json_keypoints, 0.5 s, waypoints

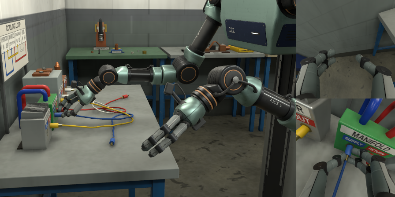R 674 -368 57, 75 -11 -65, 15 -93 33, 6, tips 0 -7 144, 12 23 147, -12 10 143. L 519 298 181, 82 10 -57, -15 -92 -37, 49, tips 0 34 145, 12 -33 146, -12 -32 146. Base. Camera 722 960 487, -28 -92 -27, -96 28 1
{"right": {"points": [583.5, -354.5, 135.2, 671.6, -355.7, 52.7, 675.5, -379.9, 61.3], "thumb": [0.0, -6.6, 144.0], "index": [11.5, 23.0, 146.6], "middle": [-11.5, 9.8, 142.8]}, "left": {"points": [420.9, 285.3, 249.0, 513.8, 265.9, 167.9, 523.8, 329.3, 193.7], "thumb": [0.0, 33.8, 145.0], "index": [11.5, -32.6, 146.5], "middle": [-11.5, -32.4, 146.4]}, "base": [0.0, 0.0, 0.000]}

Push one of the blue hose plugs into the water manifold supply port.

{"right": {"points": [578.4, -353.1, 133.1, 668.3, -356.8, 53.1, 671.3, -375.4, 59.8], "thumb": [0.0, 7.1, 137.7], "index": [11.5, 22.6, 147.1], "middle": [-11.5, -9.3, 133.8]}, "left": {"points": [426.3, 284.3, 247.0, 518.8, 265.0, 165.4, 529.0, 328.3, 191.3], "thumb": [0.0, 34.0, 144.9], "index": [11.5, -32.7, 146.4], "middle": [-11.5, -32.2, 146.4]}, "base": [1.1, -0.2, 0.002]}
